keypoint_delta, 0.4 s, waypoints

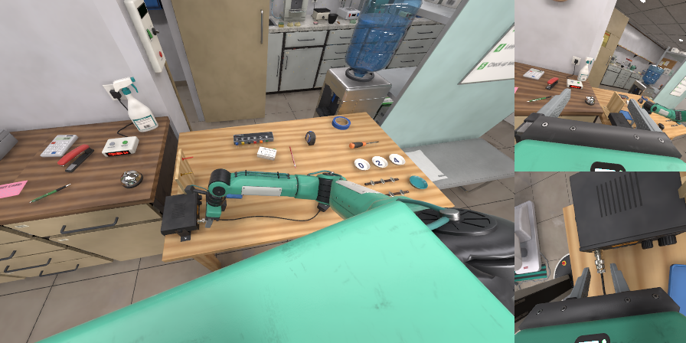R -192 662 261, -35 90 -25, -18 19 96, 38. L -680 308 7, 22 7 97, 96 -21 -21, 110. Base. Head -20 53. Camera 1530, 0 80 60, 100 0 0

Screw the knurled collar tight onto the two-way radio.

R492500445497530606498476604 L500500500500500500500500500 B500500500
